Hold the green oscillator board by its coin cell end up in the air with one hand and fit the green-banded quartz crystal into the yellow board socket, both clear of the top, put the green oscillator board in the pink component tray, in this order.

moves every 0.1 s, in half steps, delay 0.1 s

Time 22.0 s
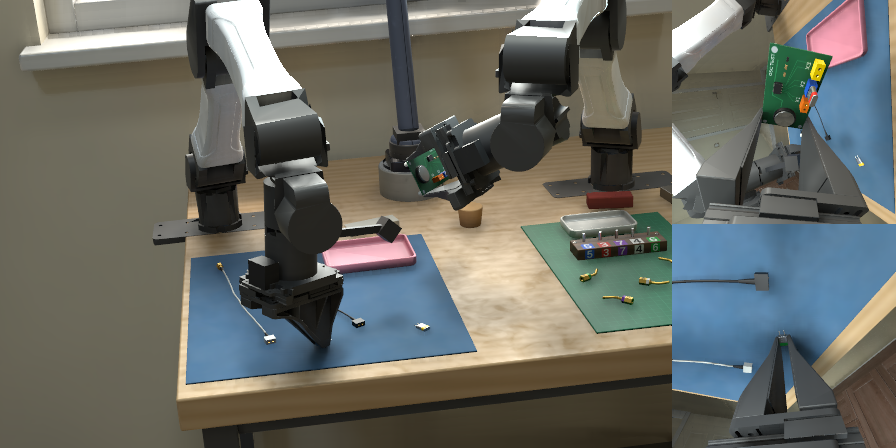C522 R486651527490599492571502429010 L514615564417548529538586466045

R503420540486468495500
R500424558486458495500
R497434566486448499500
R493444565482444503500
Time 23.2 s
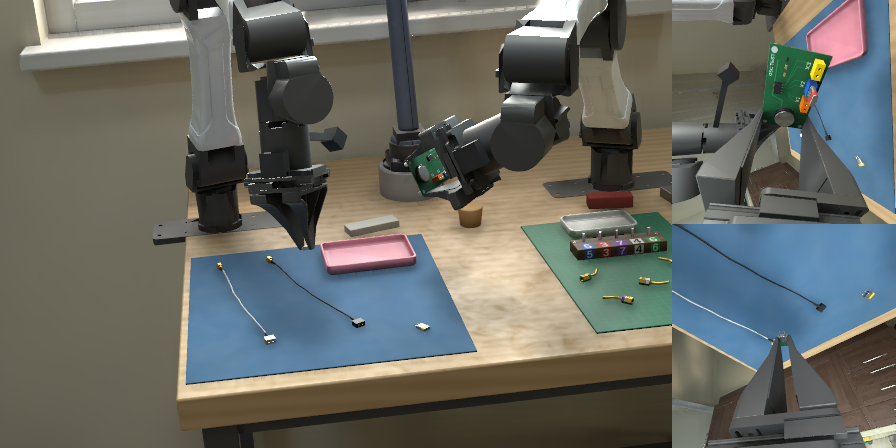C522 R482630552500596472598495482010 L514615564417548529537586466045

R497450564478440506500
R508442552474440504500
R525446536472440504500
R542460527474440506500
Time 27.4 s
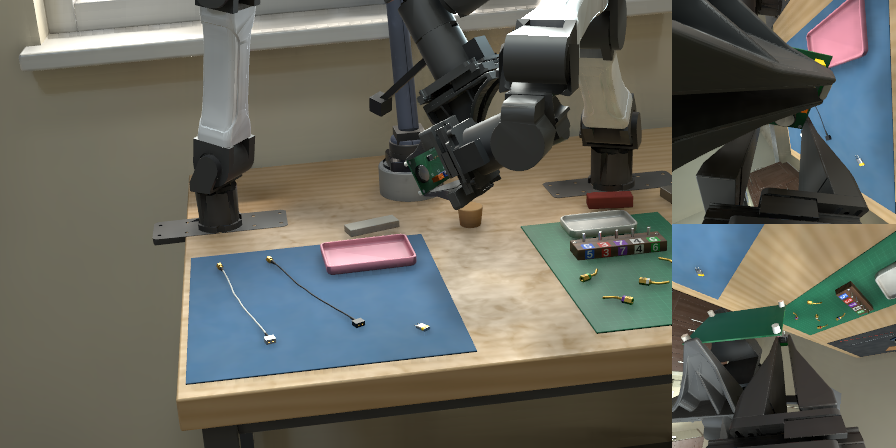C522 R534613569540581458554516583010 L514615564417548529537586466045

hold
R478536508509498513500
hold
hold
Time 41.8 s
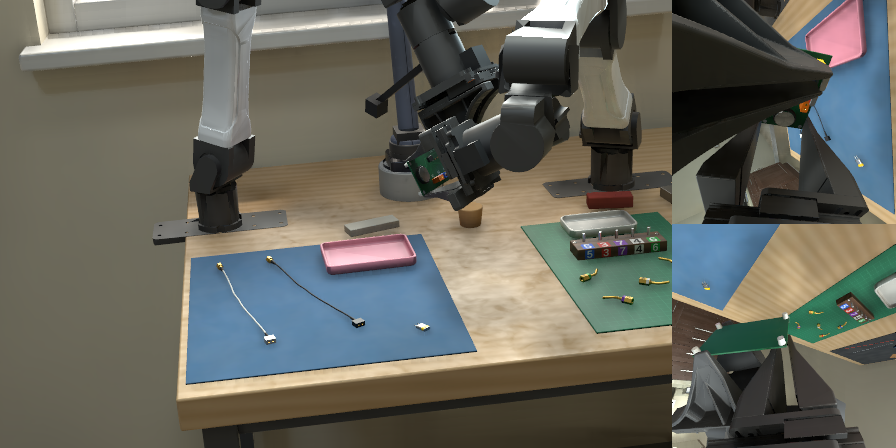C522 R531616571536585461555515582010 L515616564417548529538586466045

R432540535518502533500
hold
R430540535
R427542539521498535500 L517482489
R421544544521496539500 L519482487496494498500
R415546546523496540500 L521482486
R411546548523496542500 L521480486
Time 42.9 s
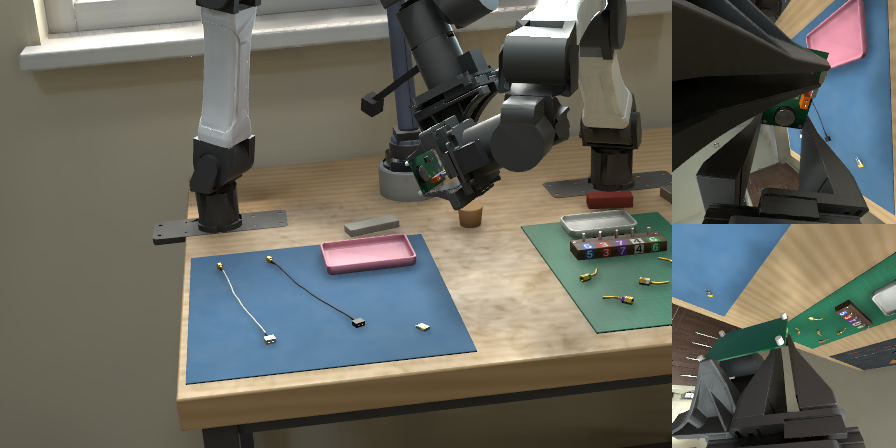C522 R529617572533587463554515583010 L515615565417548530538586466045

R421542540
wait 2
R436528531512494531500 L517486491496494498500
R447516522504490526500 L514488495498496498500
R449514522502486526500 L514488497
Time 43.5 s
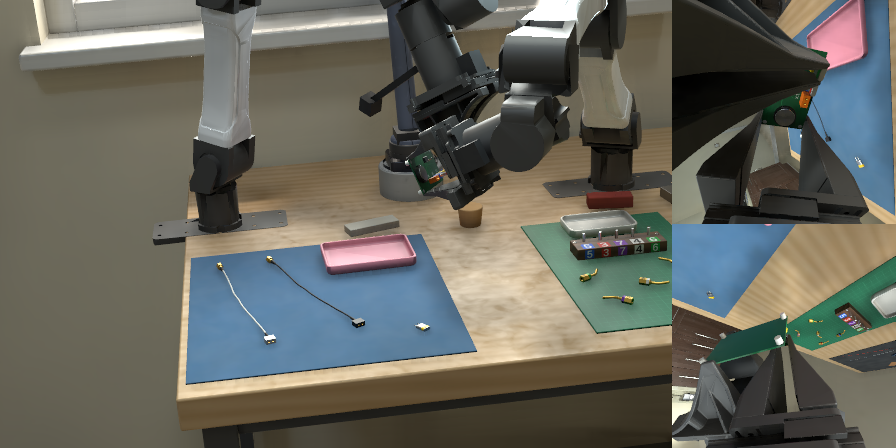C522 R529617572533587464553515583010 L515615564417548530538586466045

R449514522500482526500
R447516520500482528500
R445518520500480528500
R443518522500480530500
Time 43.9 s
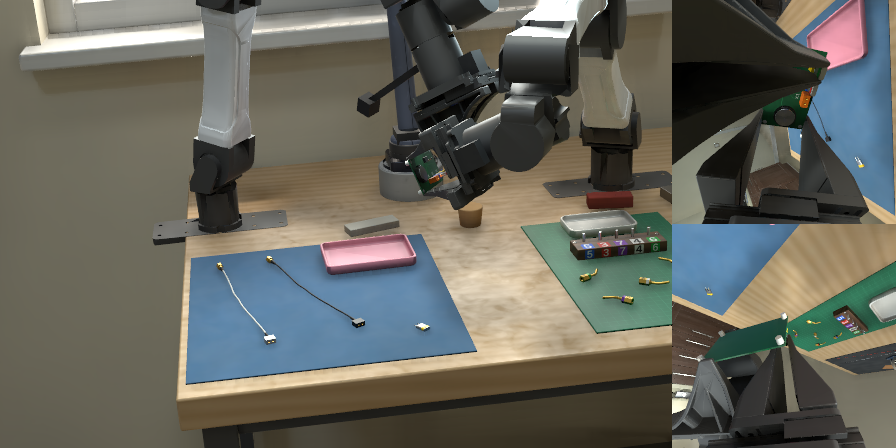C522 R530617573534587463548518586010 L515615564417548530537586466045

R441520522500480530500
R438522525502484532500 L516488499500496496500
R434522525504490532500 L518488499
hold
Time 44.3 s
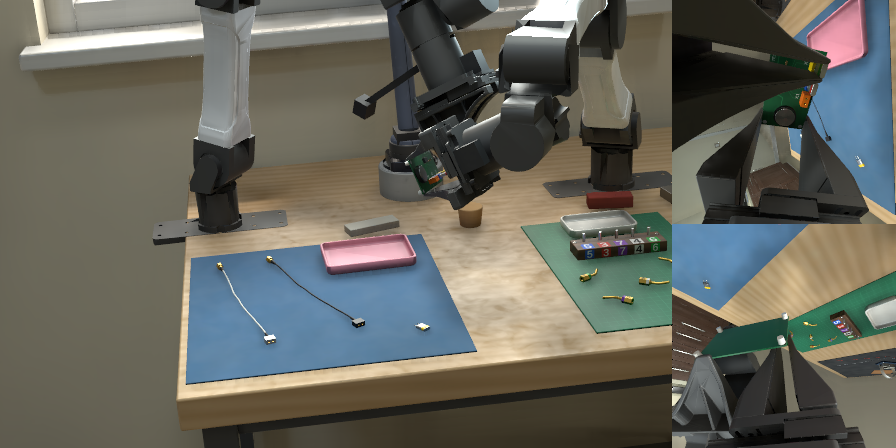C522 R529617573534587464541521589010 L515615564417548530537586466045

hold
R453516515506498522500 L512490497498498498500
R470510506503498514500 L508490499
R482506503501498508500 L504492500
R492500501500498504500 L502492500498500500500
R498496500498496500500 L502494500
R506492498498496498500 L500494502
R508490497496496496500
R512488495496496494500 L498494502498500500500
hold
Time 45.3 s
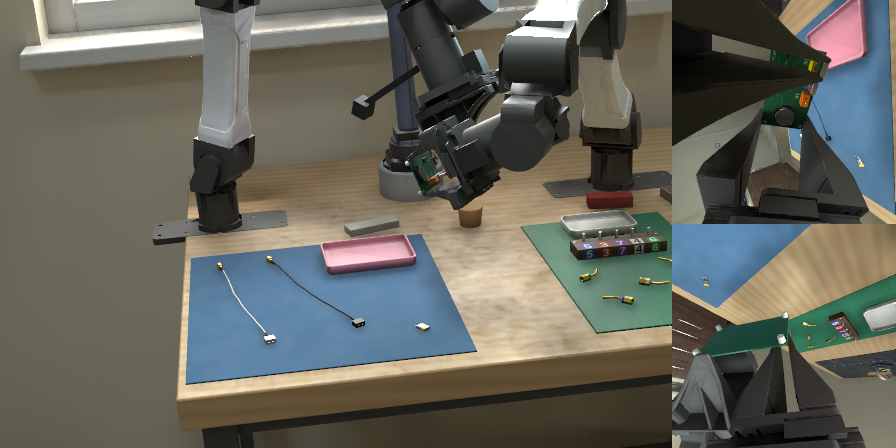C522 R530617572535586463540522589010 L514615565417548530537586466045

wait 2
R506496498496496502500 L503490508498502498500
R504498500496496506500 L505488512496502498500
R506480506496494504500 L505488512
R509458513496494500500
R501438516
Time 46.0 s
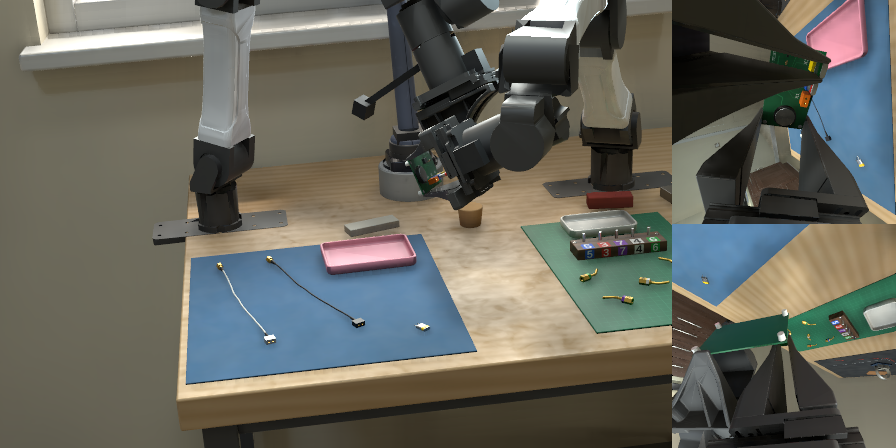C522 R531615573536586463539522589010 L514615565417548530537586466045

R487426517496498500500
R459424517498502500500 L505486510
R431422515502508498500
R404412505503514490500
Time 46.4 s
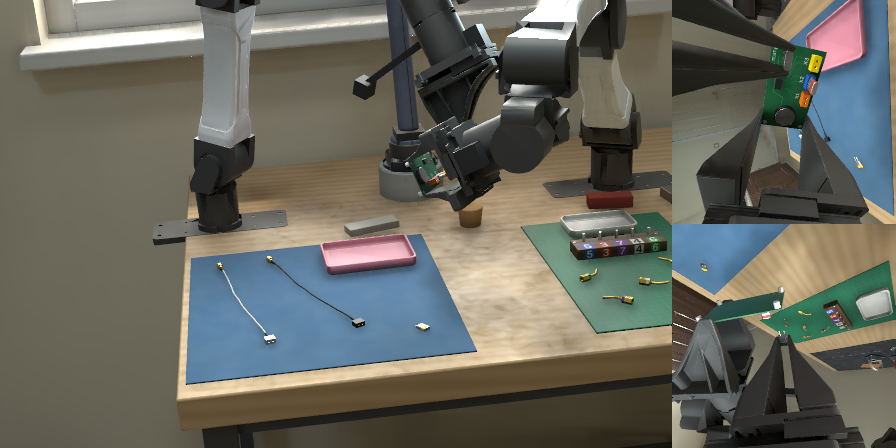C522 R530608574537585463538522590010 L514616565417548530537586466045

R387398488504522478500 L505486510494502498500
R381400462506530470500 L505484512496500494500
R384416446508536467500 L507486516497500490500
R389444438512538473500 L512490525497502482500
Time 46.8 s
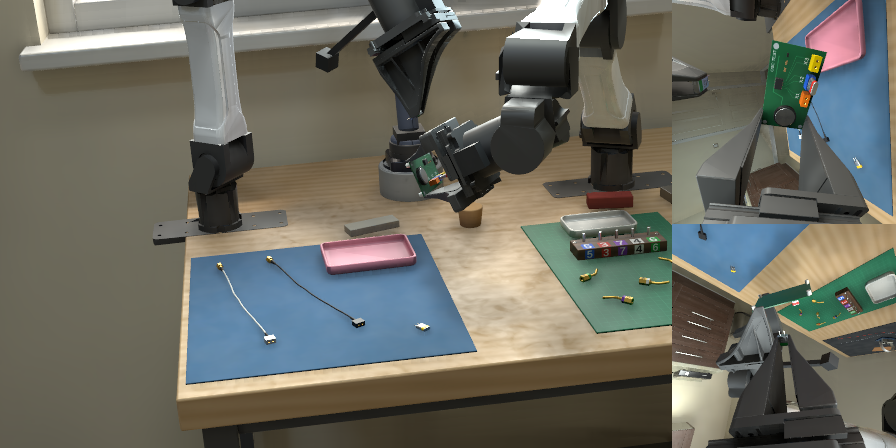C522 R514594569541581457552518583010 L514616565418548530538586466045

R395468429514538477500 L517494535496504472500
R394482421517540479500 L521500547493506462500
R394482413515542479500 L526504554491508453500
R400482413511540479500 L530506558486510449500
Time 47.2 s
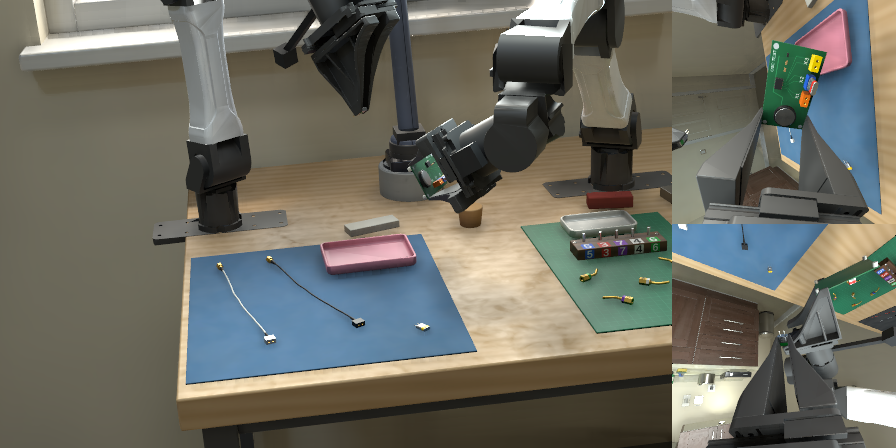C522 R497592556537580453571508570010 L515618569425558532547581465045

R410484416509536479500 L534512560484510445500
R431494431509528483500 L536518554482508443500
R450502447509520487500 L537522545478506443500
R476502470 L537522541476506444500
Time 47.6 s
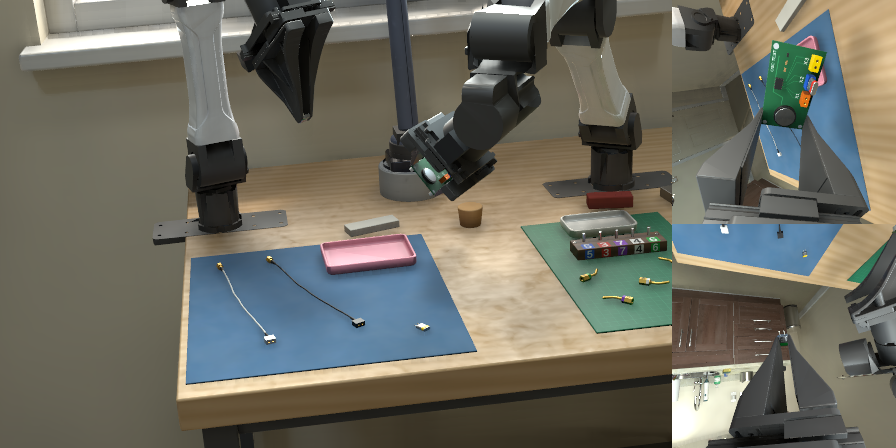C522 R483591544533578448583501555010 L517621576441575531561566456045

R493496484 L539522543474506446500
L541518545474506446500
L541516547472506446500
L541516543470506448500
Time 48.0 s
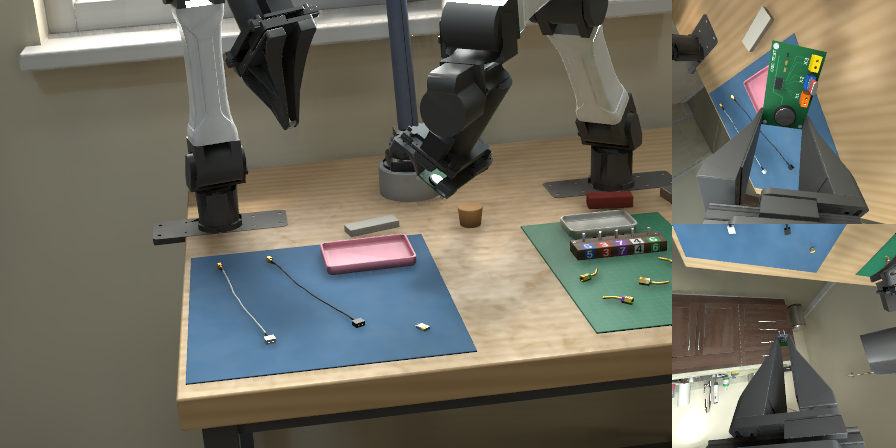C522 R482591543534578448584499554010 L521625583462589526571546447045

L539516539466506448500
L539516537464506450500
L538516533463506453500
L534514530461506457500
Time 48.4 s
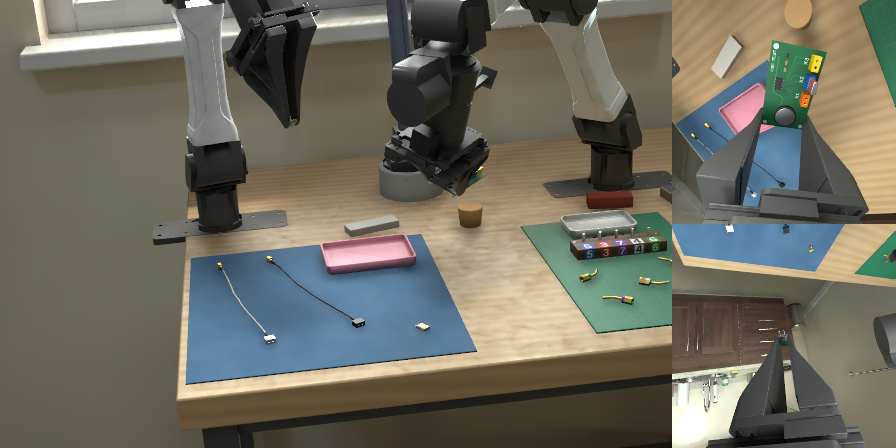C522 R482590543534578448584499554010 L525629590485597518576523439045

L532512524461506463500
L525506516464504471500
L521502507468502478500
hold
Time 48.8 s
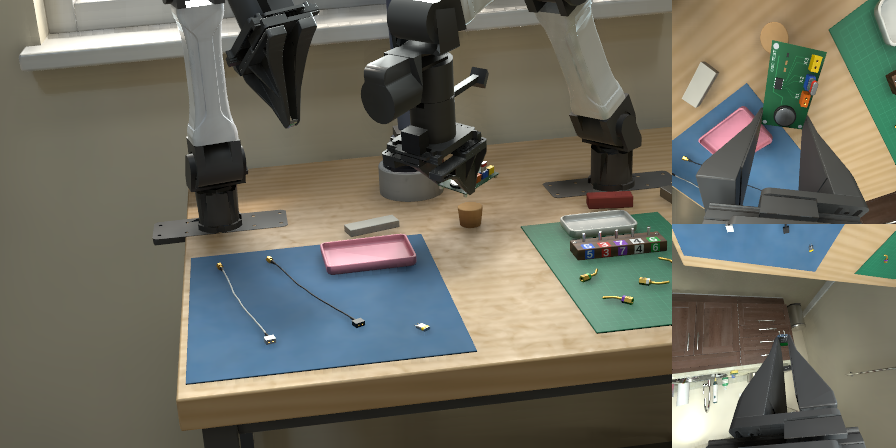C522 R482590543534578448584499554010 L528632596503600506574502433045

L508494493
hold
hold
L500494504490498503500
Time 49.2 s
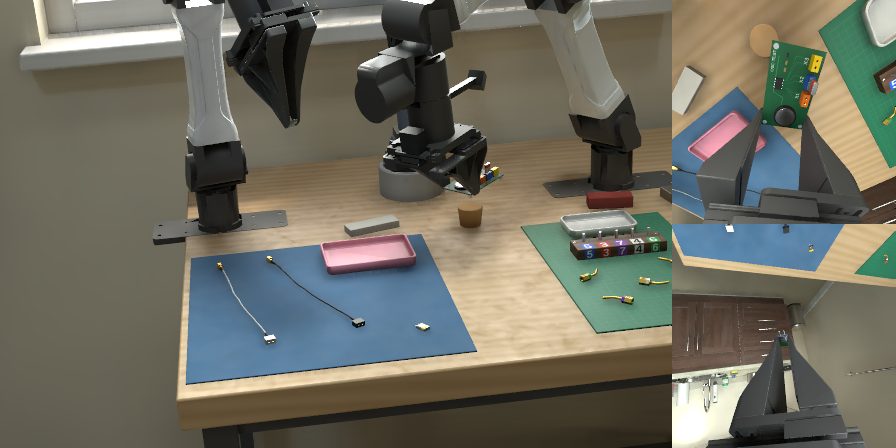C522 R482590543534578448584499554010 L529632595507600501575496433045

L499500518488498505500
L499512536486498507500
L496522552485498509500
L492530557483498509500
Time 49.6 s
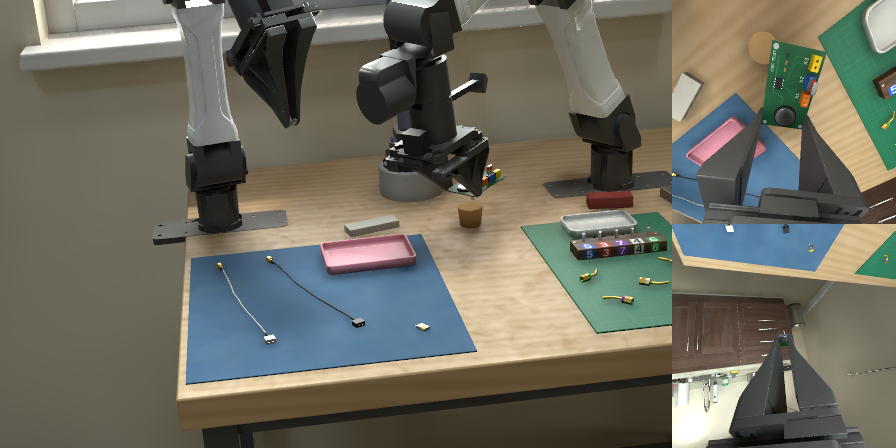C522 R482590543534578448584499554010 L531634600507600499574494433045

L488534551483496511500
L484536535483496511500
L485534519
L484526505
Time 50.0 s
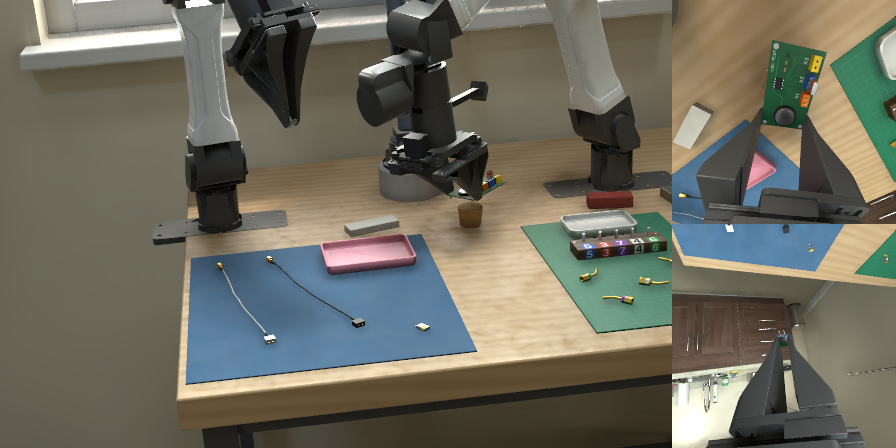C522 R482590543534578448584499554010 L531640608506600496574492433045

L484516497
L486506495
hold
hold
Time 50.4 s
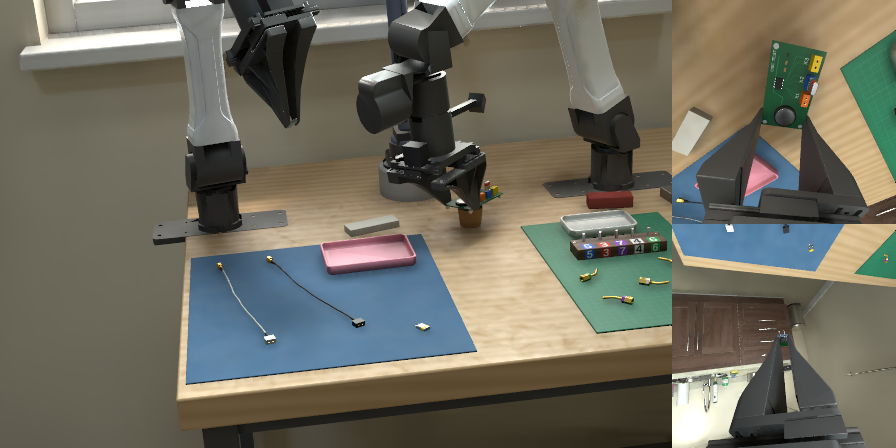C522 R482590542534578448584499554010 L530643608504600493575492434045

hold
L494496506498498506500
L493498515501498508500
L491502519503498508500
L489504519505500510500
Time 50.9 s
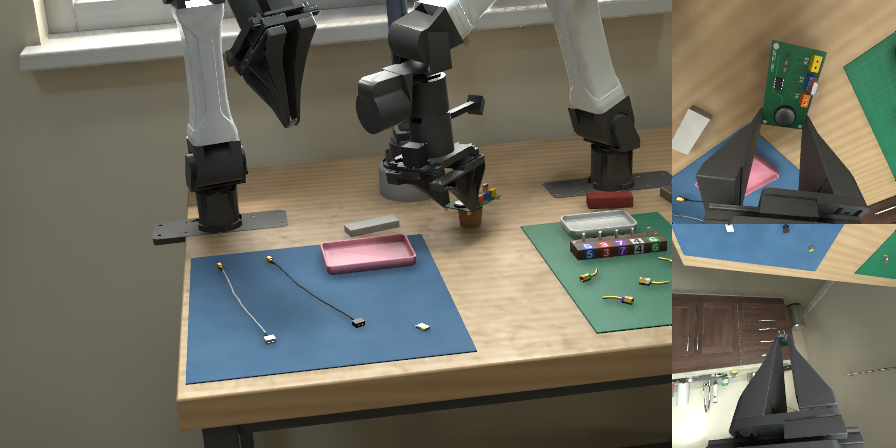C522 R482590542534578448584499554010 L529644608504600493575493434045

L489502517
L489500511
L489500509
L490500507499500508500
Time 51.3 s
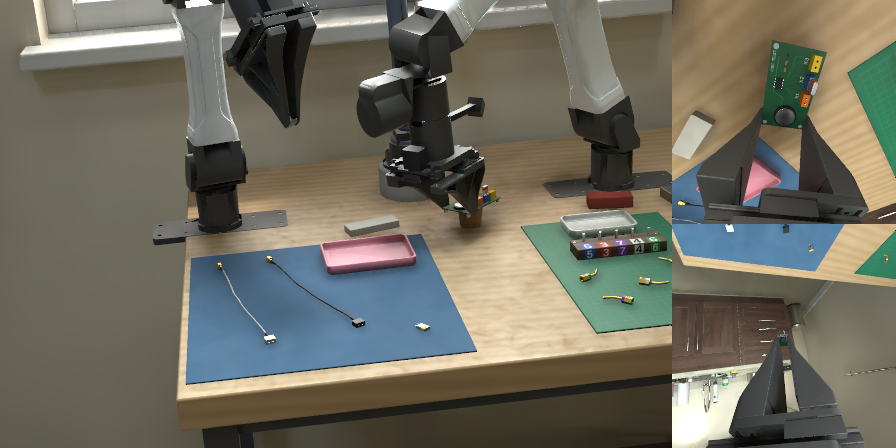C522 R482590542534578448584499554010 L529645609503600495575495434045

hold
L492502507
hold
hold
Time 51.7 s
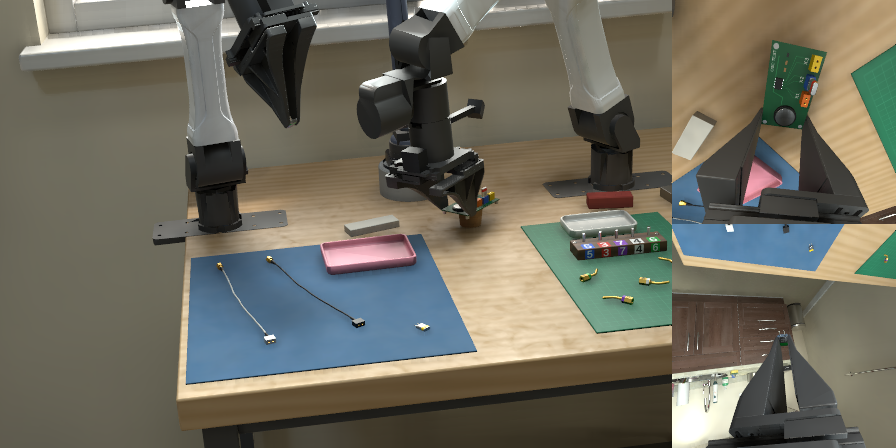C522 R482590542534578448584499554010 L529645610502600495575495434045

R502500498504500498500 L494502504
L494506504
L492508505
L492510505
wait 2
L496504502498500504500
L498500500498500502500
hold
L498500500498500502515
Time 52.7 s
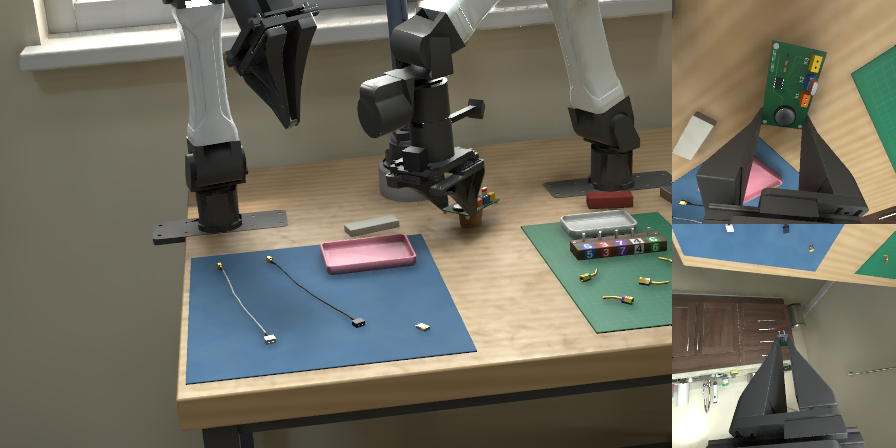C522 R482591542534578448584499554010 L529645610502600495575495434045

hold
hold
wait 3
L498500502498500506500
L500502504499498512500
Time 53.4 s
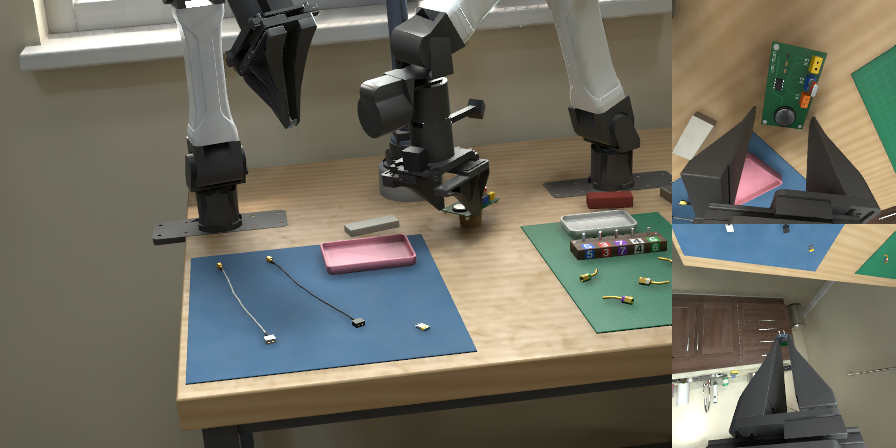C522 R482591542534578448584499554010 L529645610502600495575495434060

L503506508499498514500
L505506510497498518500
L499504508497498520500
L494504504
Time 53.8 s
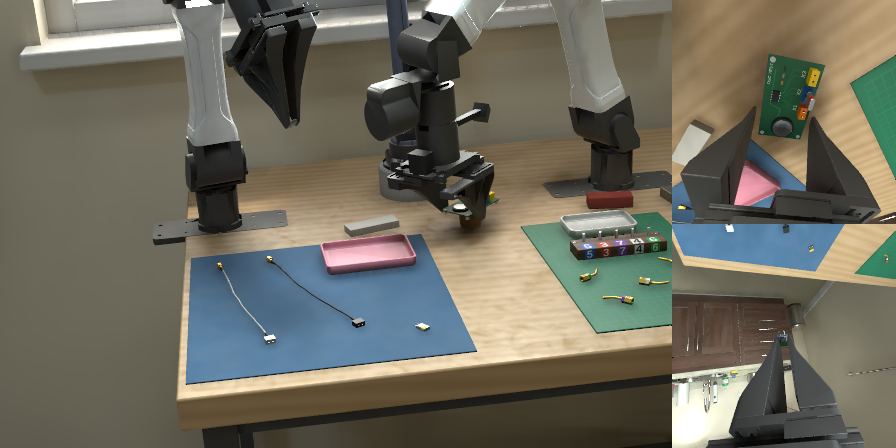C522 R482590542534578448584499554010 L531647611499600495575497434060

L492502501497498516500
hold
hold
hold
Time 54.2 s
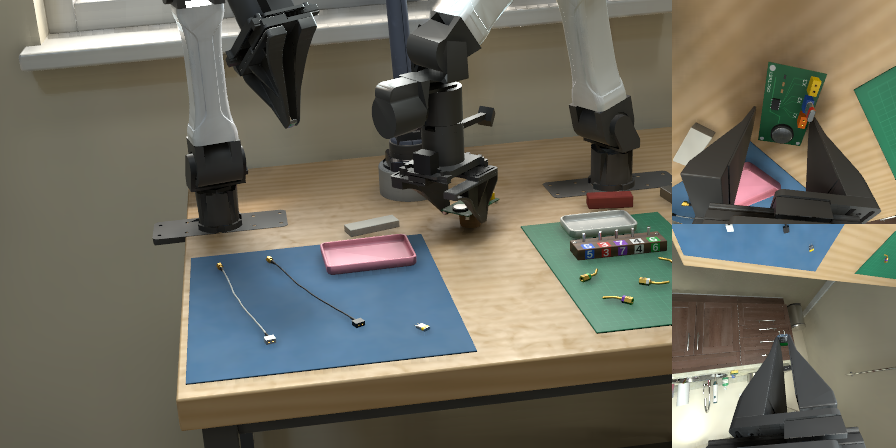C522 R482590542534578448584499554010 L531648612496600494575499434060

L492494499499500508460
L494494498499500508460
L496494498501500508460
L496494500500500506490
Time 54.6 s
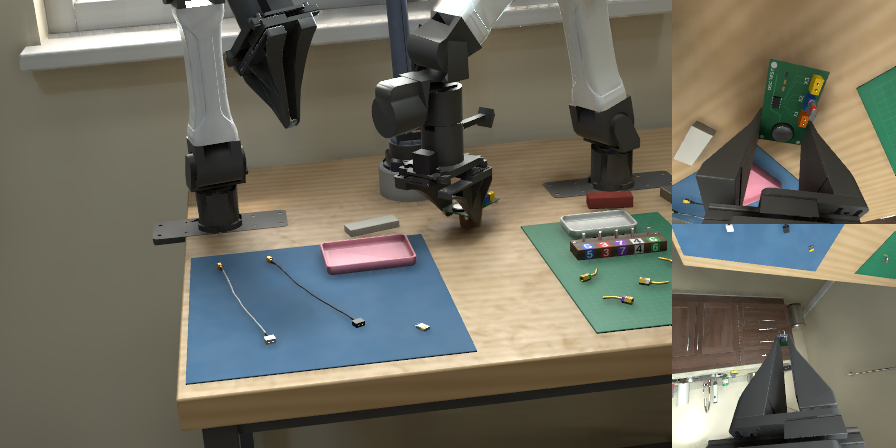C522 R482590542534578448584499554010 L530648611494600494575500434045

L496494500500498506490
L498494500500500506490
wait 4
R500492498498500498500 L496482500
R498484498492502499500 L496470500
L498462500504502504500
R498484498 L500456498508500501500
L495448486515498507500
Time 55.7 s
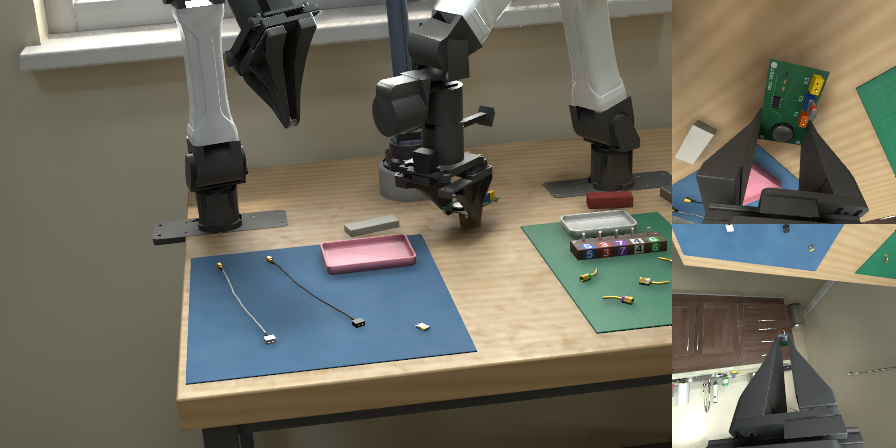C522 R482590542534578447584499554010 L531647611495600495575501434045

R498484500 L490444473521496513500
R507482508492498499500 L485446459531496518500
R519480519490494499500 L482452449540494523500
R543478539488488499500 L476460446544496529500
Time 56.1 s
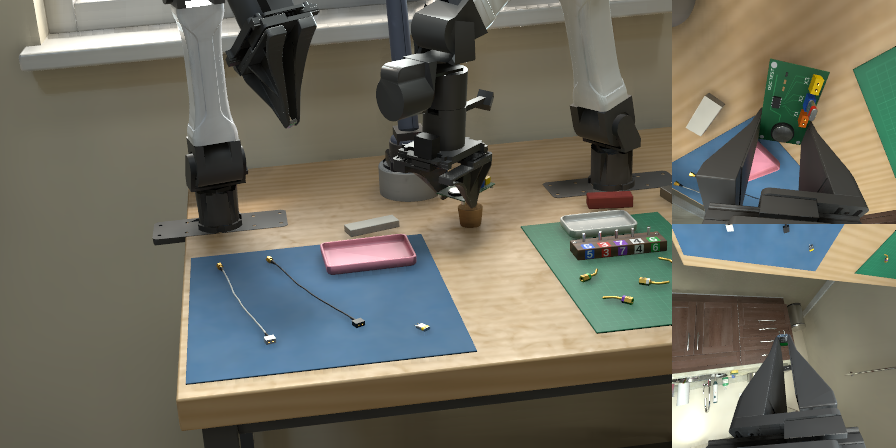C522 R482590543534578447584500554010 L528639605486599501578512438045

R571476561486478499500 L476468448548496533500
R594474579484472497500 L474468452549498537500
R607476589484470497500 L471462454547498541500
R613486588486470497500 L466460452543498545500
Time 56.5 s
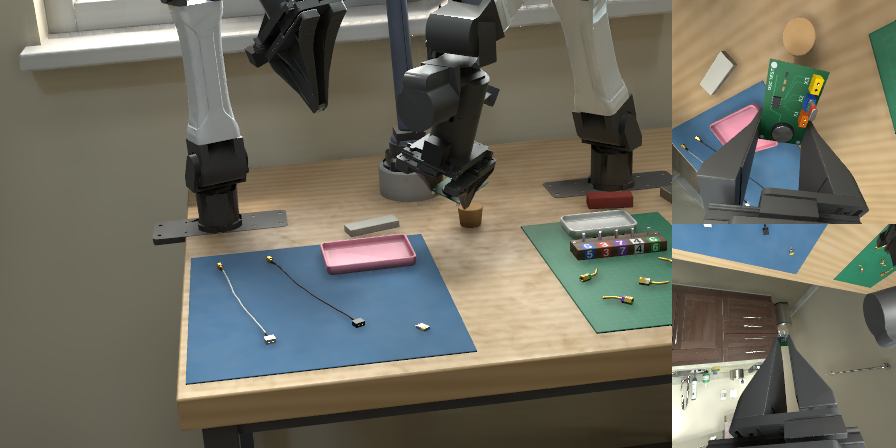C522 R494587553542575449575502566010 L525635594471594517578533447045

R616500584490470501500 L466458450542496549500
R616508580490470503500 L462458443536496554500
R612512574490470505500 L459460435532496556500
R601526565493474509500 L459458435528494558500
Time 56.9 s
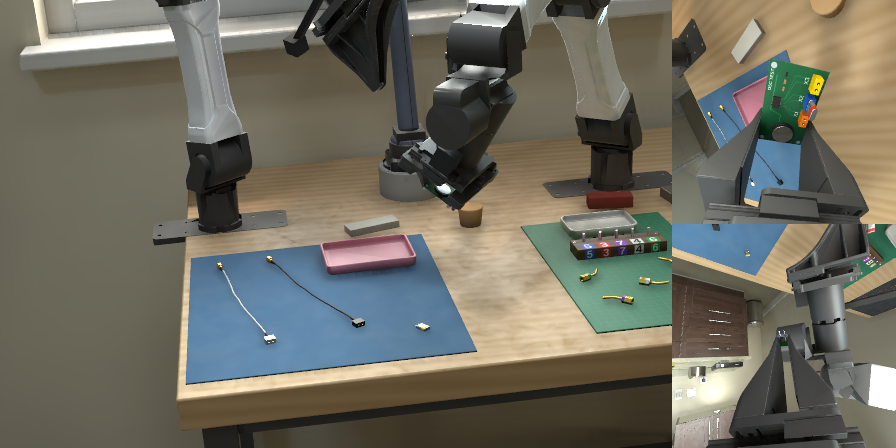C522 R512587567552573456560506580010 L521631584451583527570556456045

R592550554495478514500 L460456439526492558500
R585578540500484524500 L464456444526492556500
R578598530502488530500 L468458450524492552500
R568608519504490530500 L471462458519496547500
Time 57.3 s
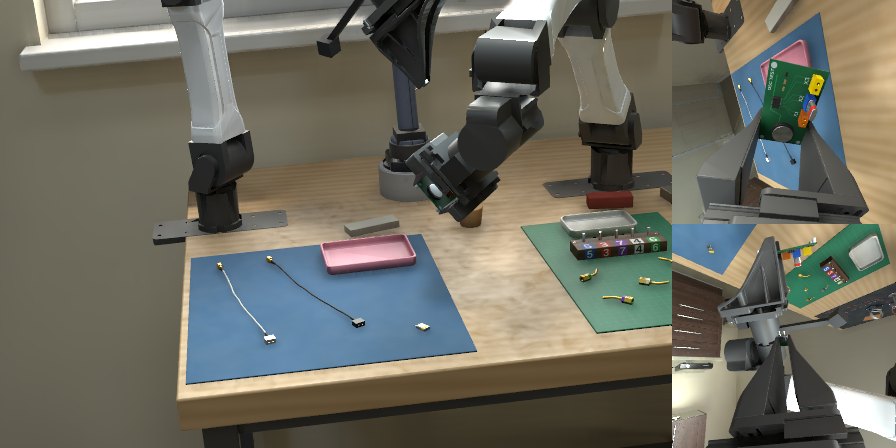C522 R524593576552577462548510587010 L517626573432567530557574465045

R555606508504494526500 L478470470515498539500
R542594497501498518500 L483478483
R533578488499500512500
R527562486
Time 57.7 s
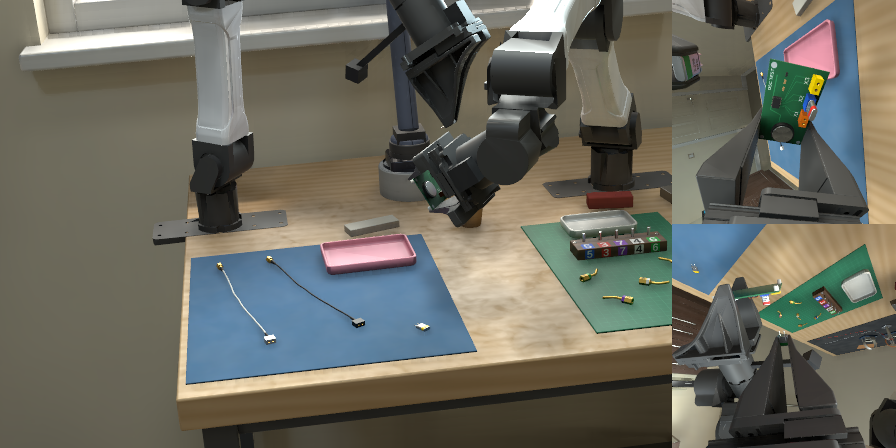C522 R531606578544583467543513589010 L515623570424556532548582469045

R523546486
R519534489
L496500496504500506500
L496500496
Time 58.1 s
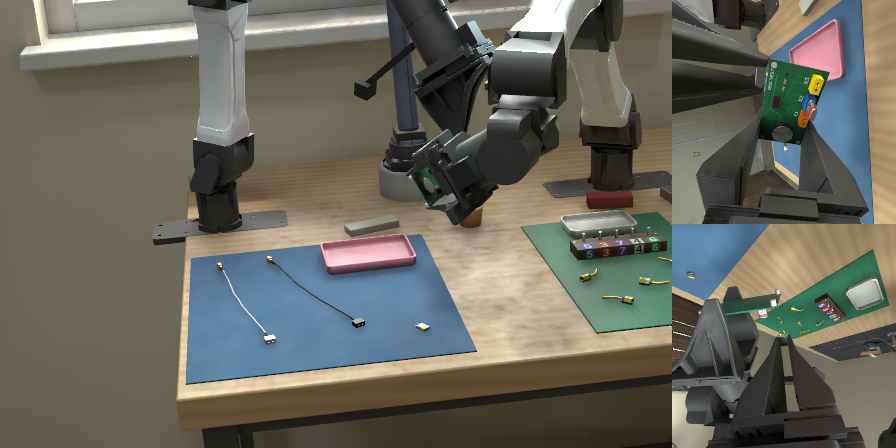C522 R533610577544583466543513589010 L515622570423555532546583469045

hold
R506518496496500502500
R501512490494502498500 L498498498500500502500
R497508482489504493500 L500496500498500500500
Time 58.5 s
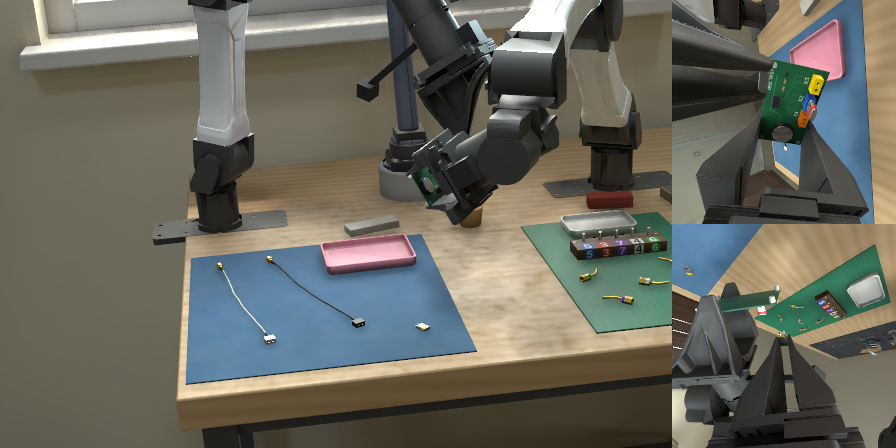C522 R533610576544583465544514589010 L515622570423555532546583469045

R498514474487504487500 L500494500
R502516470483504483500
R506510470483504481500
R508504467
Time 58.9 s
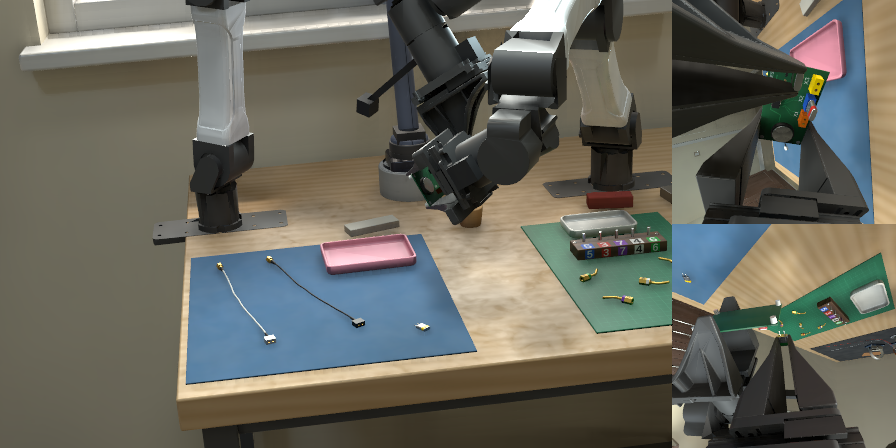C522 R532615575545581464545514588010 L515622570423555532546583469045

R510500469
R508496473
R503494480
R501490484
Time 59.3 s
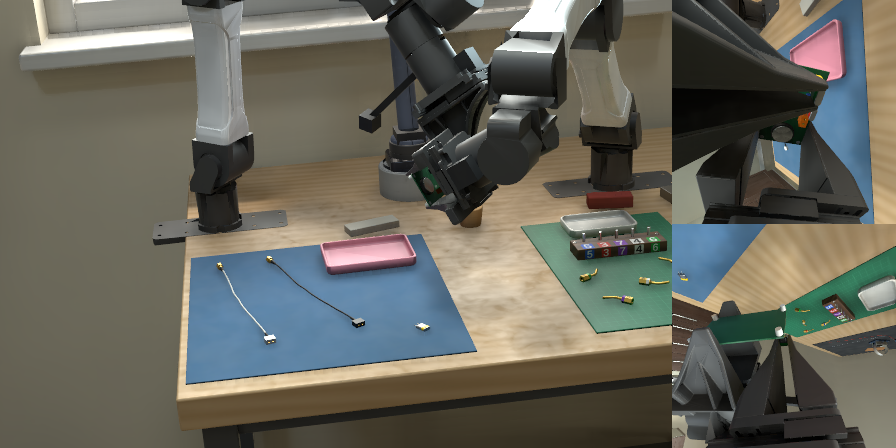C522 R534617573548578461546515587010 L515622570423555532546583469045

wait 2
R489498493496502500500
R486508497498504504500 L500494500498500500500
R484510497498504506500
R484512497
hold
